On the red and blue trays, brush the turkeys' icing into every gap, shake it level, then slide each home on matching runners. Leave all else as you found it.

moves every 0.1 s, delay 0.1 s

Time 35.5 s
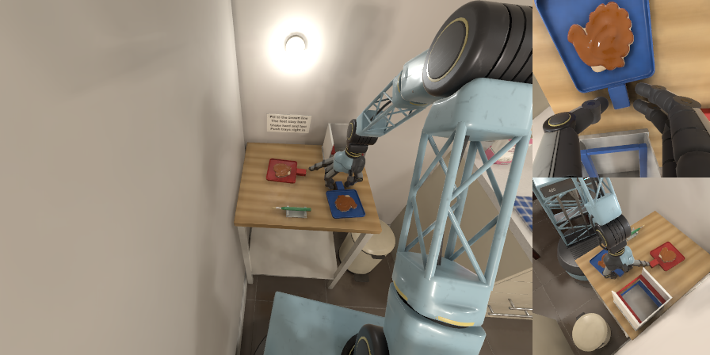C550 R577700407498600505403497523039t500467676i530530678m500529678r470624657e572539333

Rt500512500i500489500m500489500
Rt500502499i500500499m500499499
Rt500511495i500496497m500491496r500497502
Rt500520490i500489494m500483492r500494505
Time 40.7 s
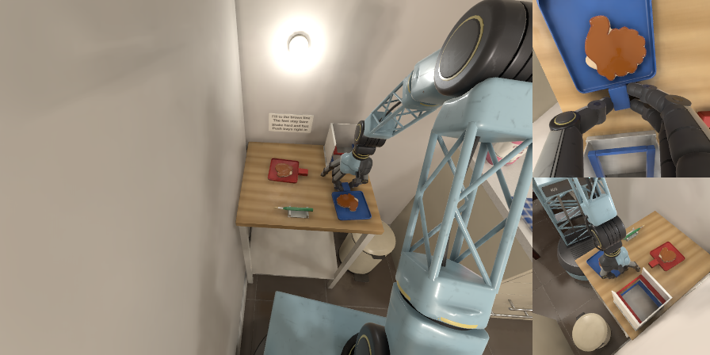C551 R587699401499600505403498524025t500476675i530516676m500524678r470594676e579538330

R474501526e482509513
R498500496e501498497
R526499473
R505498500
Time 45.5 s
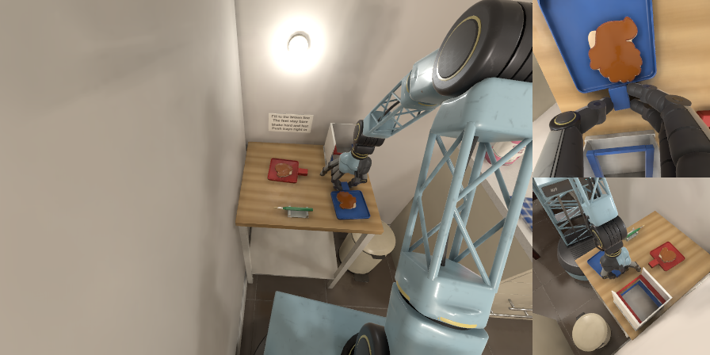C551 R587699402499600504403498524025t500476675i530516675m500524678r470594676e579538330

R498483507495500502500
R476482518494500501500
R479486513495500500500
R497492505
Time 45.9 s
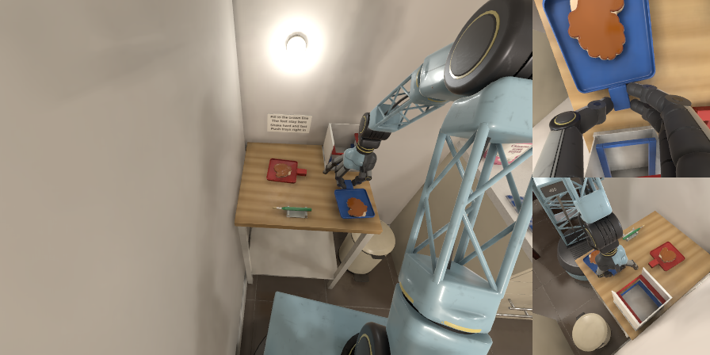C551 R584692404496600499403496524025t500476675i530516676m500524678r470594676e579536328

hold
hold
hold
R501499499
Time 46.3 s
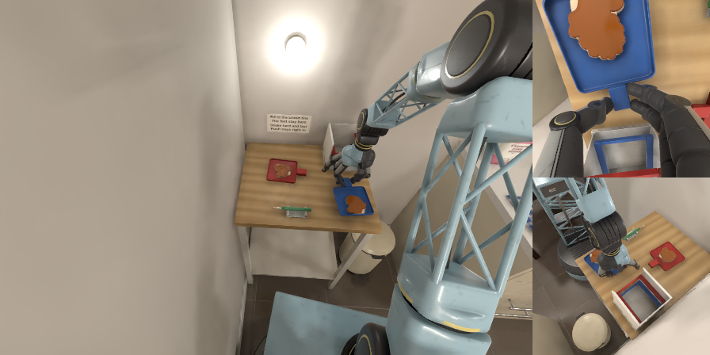C551 R582692405496600498403497524025t500476675i530516676m500524678r470594676e576536329

hold
hold
Rt500522492i500487495m500474490
R499497497499504500500
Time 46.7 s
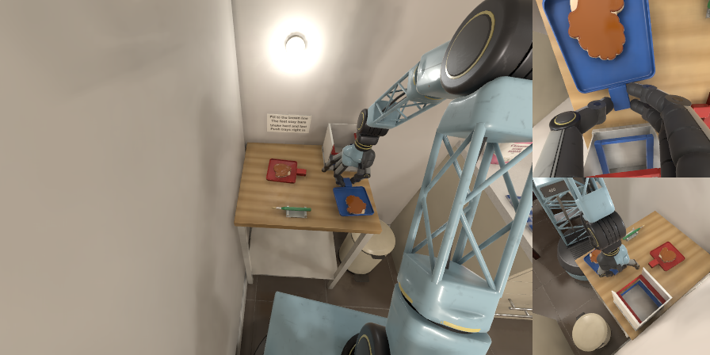C550 R582692405496600498403497524025t500476675i530516676m500524678r470594676e576536329

R498491490499512500500
R497486483499521500500
R499483479499526500500
R500485478499529500500
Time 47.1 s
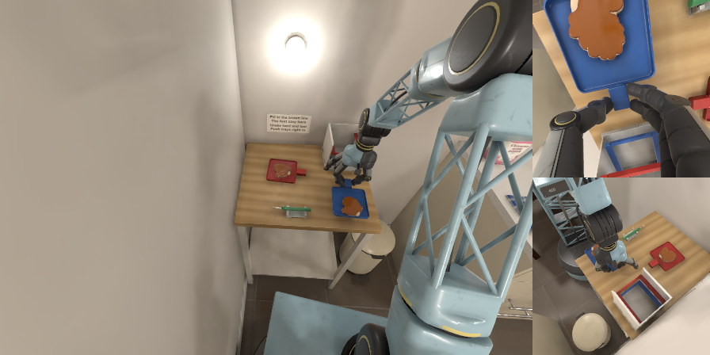C550 R581688400496600499410497544025t500475675i530516676m500524678r470594676e573533326

R502487479499530500500
R504489480499530500500
R505491480499529500500
R506492481499529500500e487490487
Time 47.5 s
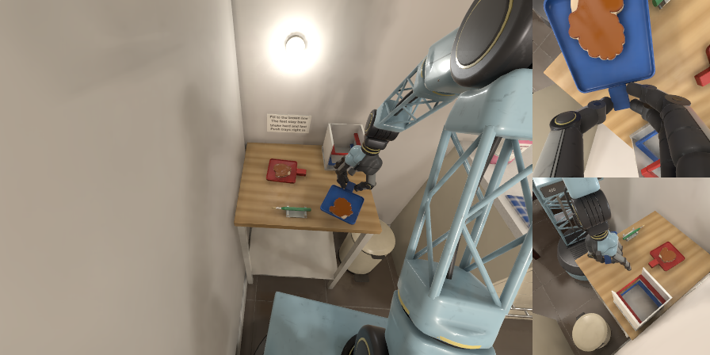C550 R582683391496600501437497577025t500475675i530516676m500524678r470594676e568527318

R506493481499529501500e487491488
R506494482499529501500e489492489
R506495483499530500500
R505496483499530500500
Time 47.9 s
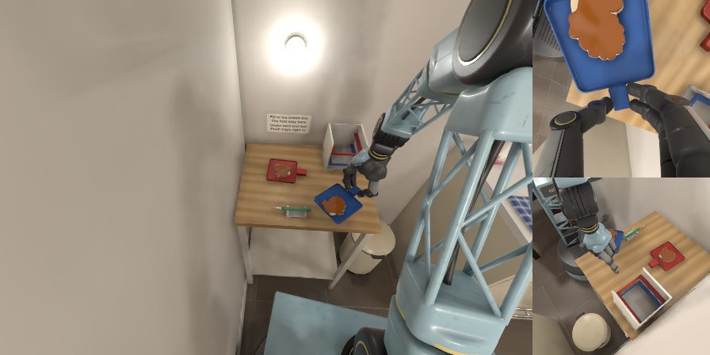C551 R585680384496600502474497597025t500475675i530516676m500524678r470594676e563523313

R504498484499529500500
R505498484499529501500
R504499485499529501500
R503500487499530501500
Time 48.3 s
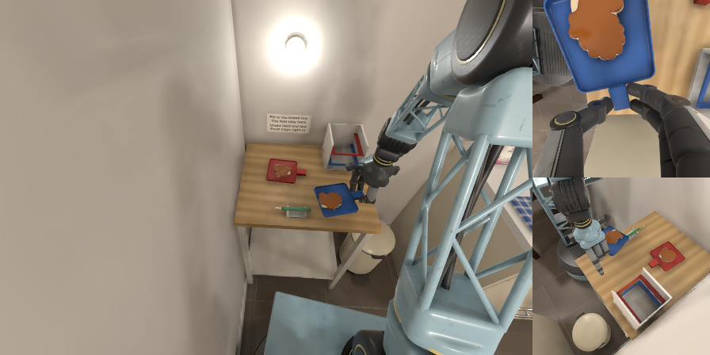C551 R587680377497600503517497598025t500475675i530516676m500524678r470594676e559520309

R501501489499530500500
R501502490499529500500
R500502491500529501500
R500503493500529501500
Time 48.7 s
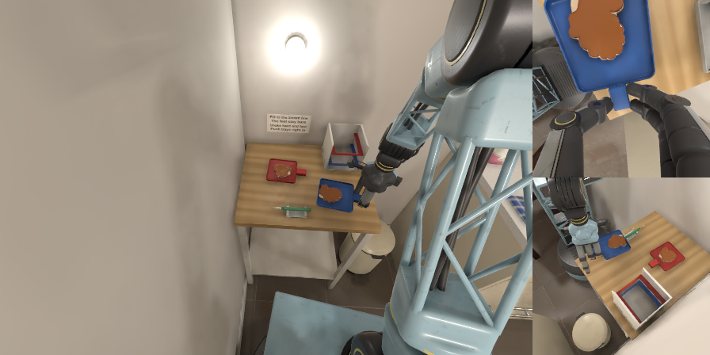C550 R587680372499600503557498582025t500475675i530516676m500524678r470594676e555519308

R499504496500530501500
R497504498500530500500
R497505500500529500500
R496506502500529501500
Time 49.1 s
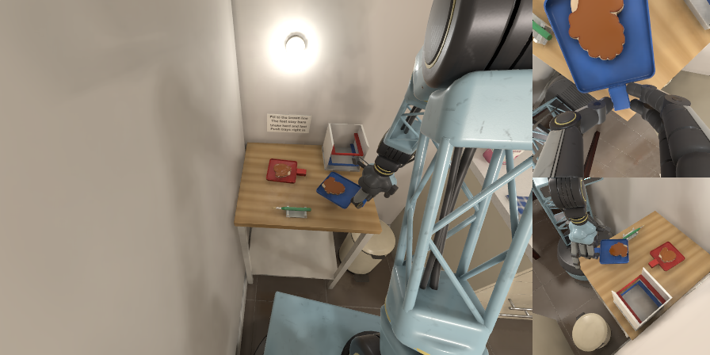C551 R586682371500600504586498551025t500475675i530516676m500524678r470594676e550520309

R496506506501529501500
R495506509501530500500e479509512
R495507511501530500500
R494507514501529500500
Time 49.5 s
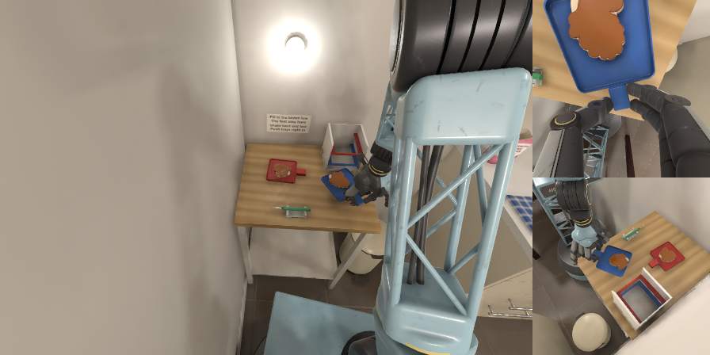C550 R585685374502600504600498510025t500475675i530516676m500524678r470594676e543523314

R493507516501529501500
R493505519501525501500
R495503524501518500500
R497502527501510500500
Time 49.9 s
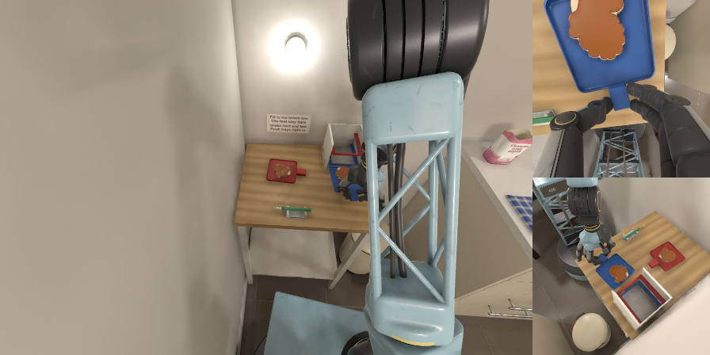C550 R582688381502600503596499472025t500475675i530516676m500524678r470594676e535529320

R500501530
R501501532
R502501533
R502501533500500500500
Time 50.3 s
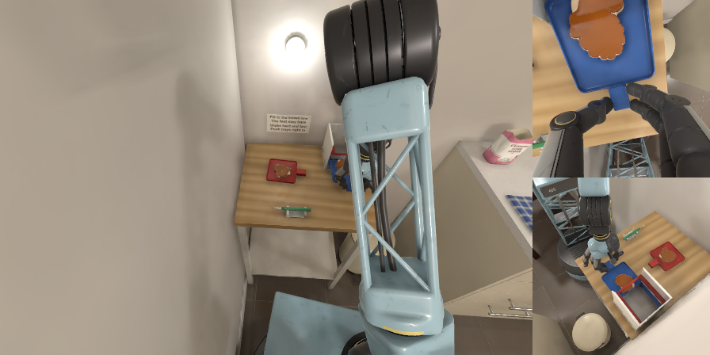C551 R582689393503600503594499466025t500475675i530516676m500524678r470594676e531535327

R503501533500500500500
R503501532
R502501531
R501501527500500500500
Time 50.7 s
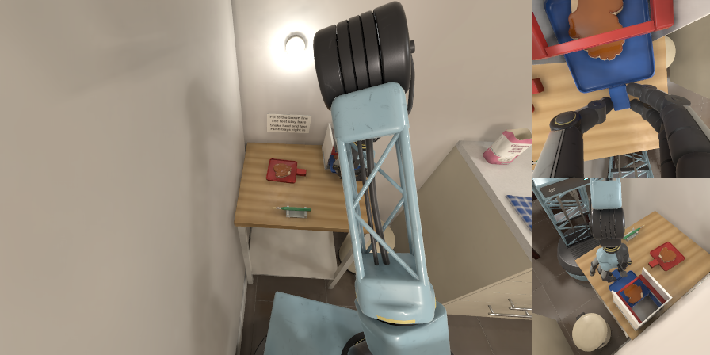C551 R583689407503600502594498466025t500475675i530516676m500524678r470594676e531542335

R501502522
R501501515
hold
R500499502
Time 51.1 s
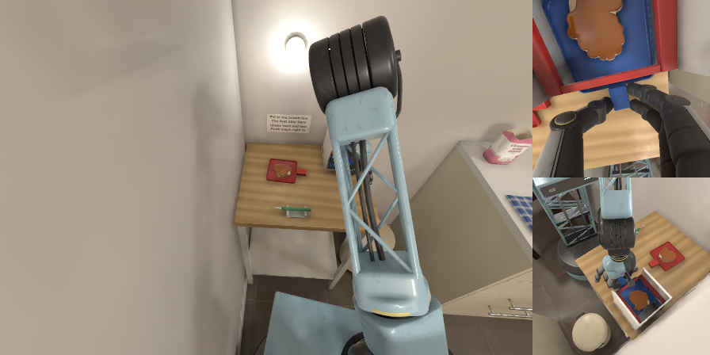C550 R584690415503600501594498466025t500475675i530516676m500524678r470594676e531547340

hold
hold
hold
R500500500500500500500t500513496i500493497m500486496
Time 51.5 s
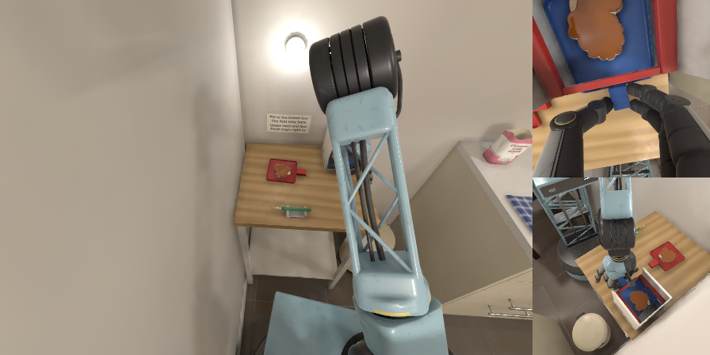C550 R584690415503600502594498466025t500475675i530516676m500524678r470594676e531547341

R500500501t500501500i500499500m500498500
Rt500499500i500501500m500501500e497503501
R500500501
R500500501t500500499i500501500m500501500
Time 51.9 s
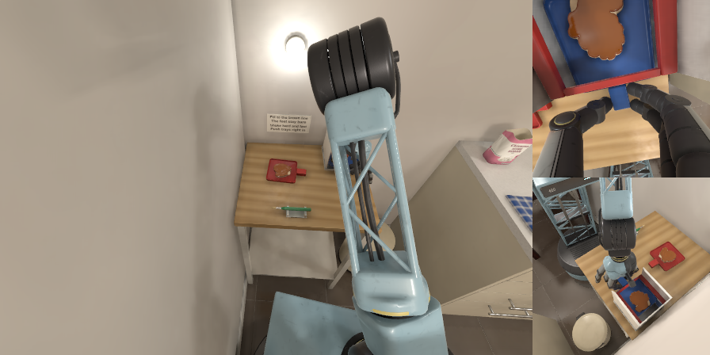C550 R584690416503600501594498466029t500473676i530517676m500526678r470594676e530548341

R500500500t500499500i500501500m500501500
R499501489t500496500i500505500m500504500r500502499
R496501478t500491500i500515501m500509500r500514493
R492500472t500490500r500517491
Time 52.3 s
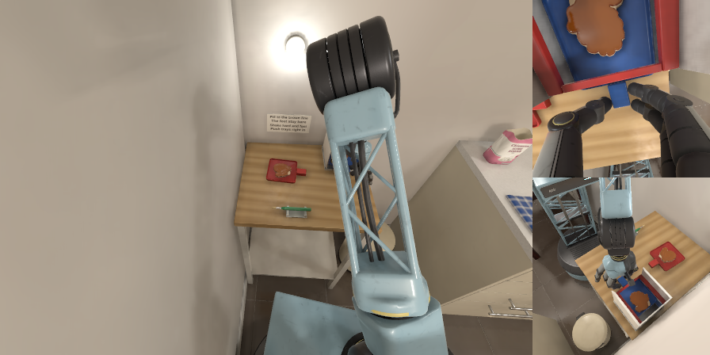C551 R583690413503600501594498466033t500471676i530520676m500528678r470595675e530547340

R487500475t500494500m500504500r500521488
R480500485i500504501r500515490
R478500496i500502501r500513490
R484500507
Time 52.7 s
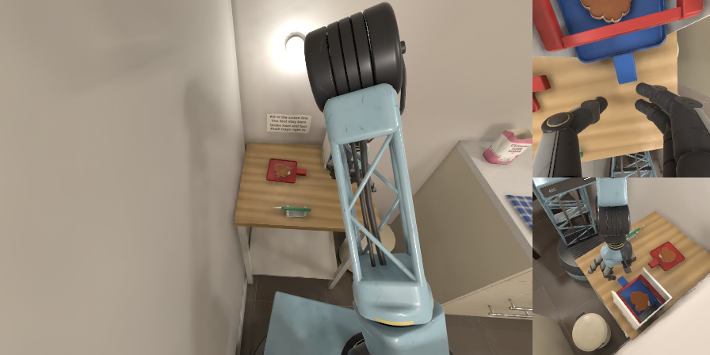C550 R577690405503600502594498466047t500464676i530533678m500534678r470618663e528542335

R494500514
R500500517r500503498
R501500517
R501500515
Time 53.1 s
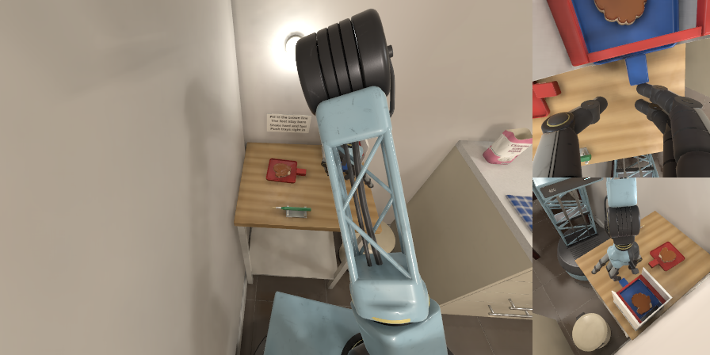C550 R574690411503600501594498466046t500464676i530534678m500534678r470624657e525544336

R501500513
R501500507
R500500504
hold
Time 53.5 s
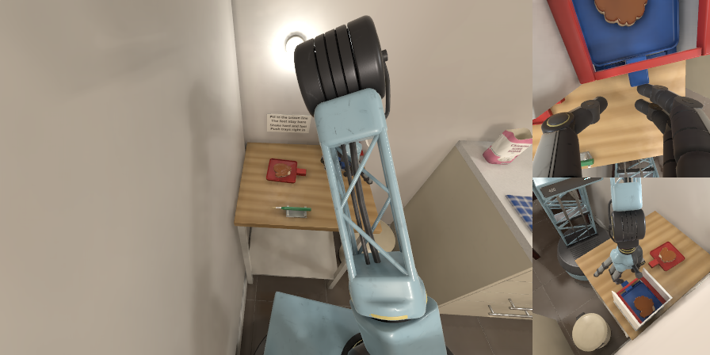C550 R574690414503600501594498466046t500464676i530535678m500534678r470625657e525547338

hold
Ri500498499
hold
Ri500497499
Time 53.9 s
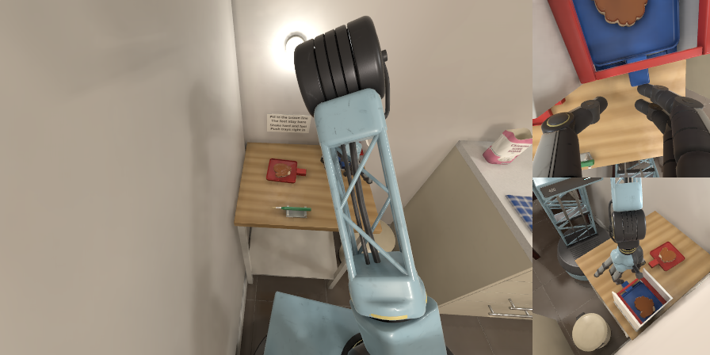C550 R574690415503600501594498466046t500464676i530535678m500534678r470625657e525547338

hold
R500499499t500498500i500499500m500502500
R500499494t500494500i500504500m500506500
R500497488t500493500i500506500m500507500
R499494481i500506500m500505500
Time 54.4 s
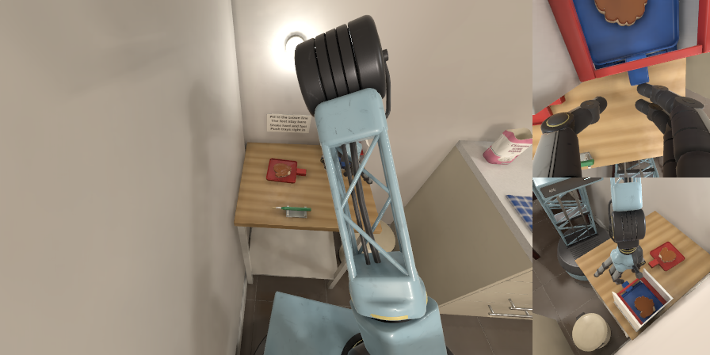C551 R574690414503600501594498466050t500463676i530535678m500536678r470625657e525546338

R497491477500499500500
R486488479500492500500
R473486484499483500500
R457486490498477499500e484486478
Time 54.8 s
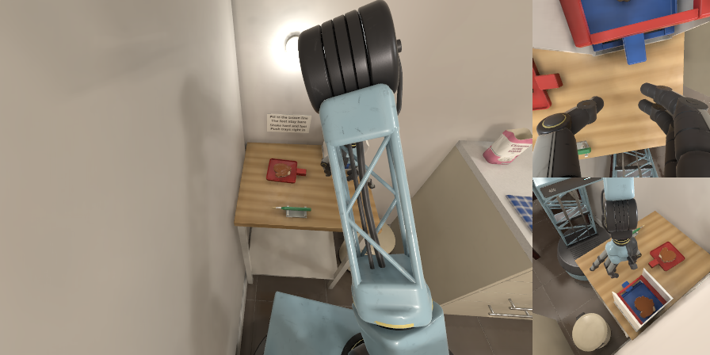C550 R572687406503600502595498470059t500458676i530540678m500540678r470625657e525540331

R446486495498475498500e478490479
R440489501497474498500e478494483
R441491505497472499500e481498488
R447495509497471499500e484502495
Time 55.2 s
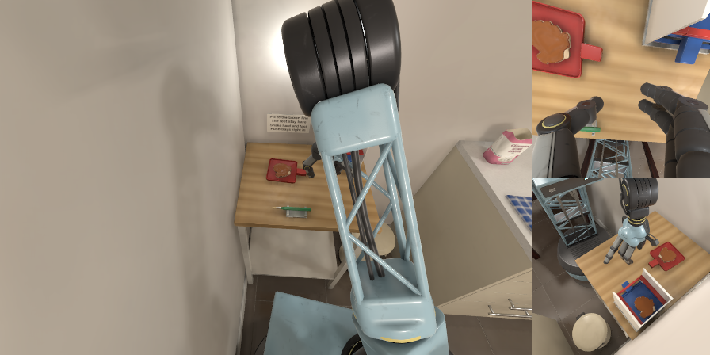C550 R552681404504600501600496504060t500457676i530540678m500540678r470625657e518535323

R453498511496470499500
R465502514496470499500
R476507517497470500500
R490511520498470500500
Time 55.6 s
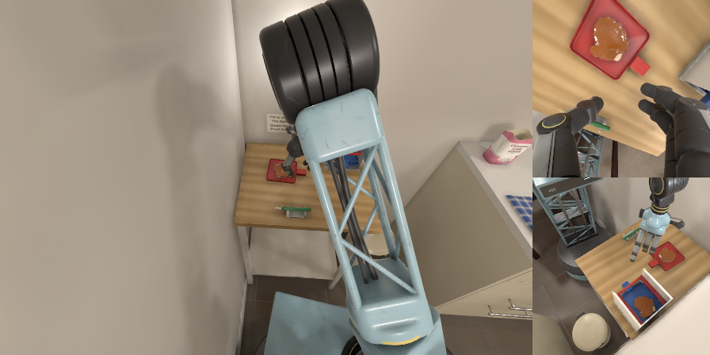C550 R532680408507600498589495546060t500457676i530540678m500540678r470625657e512537323

R504516522499470501500
R519521524500472502500
R529523525501474502500
R528519519501481502500
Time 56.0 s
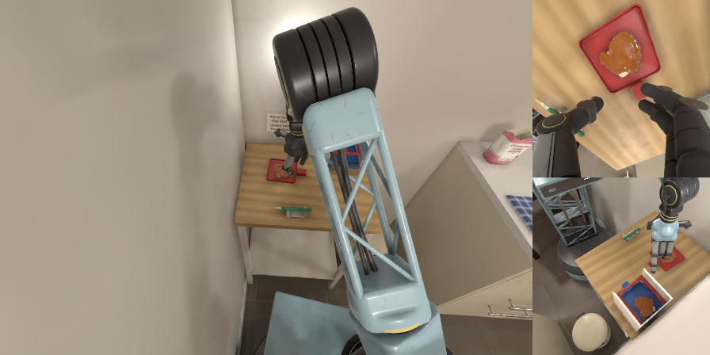C551 R533687417507600498561497579060t500457676i530540678m500540678r470625657e518542331

R520513513502489501500
R511506506502495501500
hold
hold
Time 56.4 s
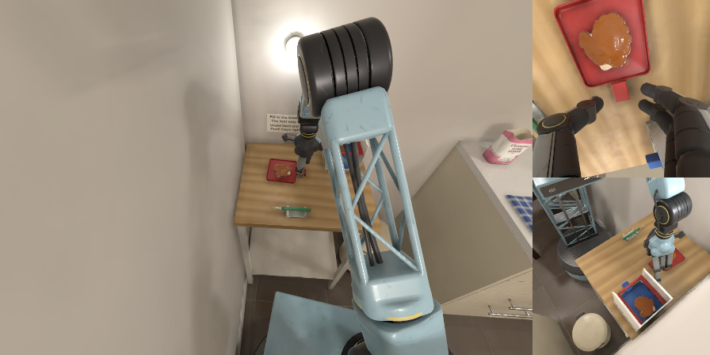C550 R541693423505600501544497590060t500457676i530540678m500540678r470625657e526546338

hold
hold
R502510500t500503500i500497500m500496500
R503519501t500507500i500493500m500493500
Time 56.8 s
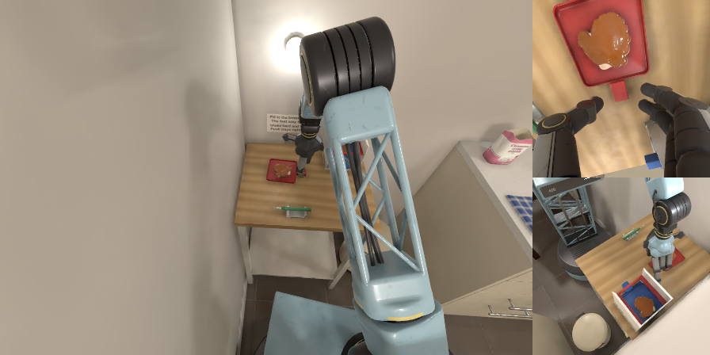C550 R541693423505600501544497590060t500457676i530540678m500540678r470625657e526546338

R502521501t500510500i500490500m500490500
R500515501t500512500i500489500m500489500
R500507500t500512500i500489500m500488500
Rt500512500i500489500m500488500
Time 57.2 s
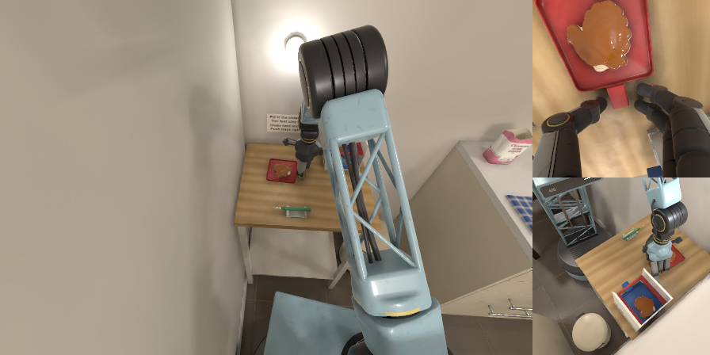C551 R542700424505600501544497590043t500465676i530531678m500531678r470625657e526550341

Rt500512500i500489500m500489500
Rt500501500i500499500m500499500
Rt500510496i500495497m500492496r500497503
Rt500520491i500489494m500483492r500493506
